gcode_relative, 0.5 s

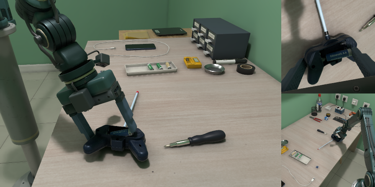R 425 -446 795, 37 -17 -91, 89 -21 40, 91. Camera 457 -807 1096, 8 86 -51, 100 -9 -1

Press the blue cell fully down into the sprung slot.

G91 G1 X1.4 Y-0.4 Z-0.5 A0.5 B1.6 C0.3 S105.6
